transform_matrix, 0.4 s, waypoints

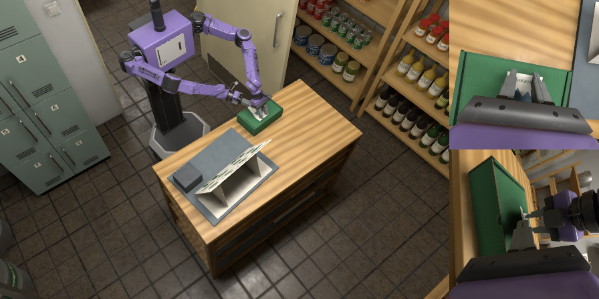R 599 203 965, 83 49 -27, 31 -1 95, 0. L 695 213 952, 47 0 -88, 0 -100 0, 32. Base. Camera 1510 -774 2583, -41 34 -85, 66 75 -2
right matrix: -0.465 0.308 0.830 0.599 0.872 -0.006 0.490 0.203 0.156 0.951 -0.265 0.965; gripper: 0.000
left matrix: 0.883 0.000 0.469 0.695 0.000 -1.000 0.001 0.213 0.469 -0.001 -0.883 0.952; gripper: 0.032
base: 0.000 0.000 0.000

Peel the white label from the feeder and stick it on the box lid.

right matrix: -0.465 0.309 0.830 0.598 0.871 -0.008 0.491 0.203 0.158 0.951 -0.265 0.972; gripper: 0.015
left matrix: 0.884 0.000 0.468 0.696 0.000 -1.000 0.000 0.214 0.468 0.000 -0.884 0.950
